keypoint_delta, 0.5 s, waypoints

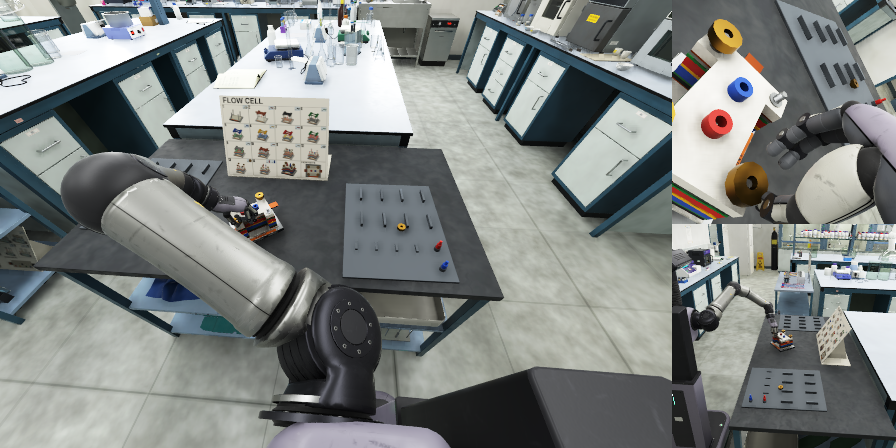R -273 506 453, 0 100 0, 93 0 37, 25, tips 6 23 103, 20 61 106, 5 61 105, -9 34 55. Base. Head -86 49. Camera 605, 0 75 66, 100 0 0

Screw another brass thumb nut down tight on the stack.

R480501505498500484500501518t506492502i500500500m500499500r500500500 B500500500 E500500
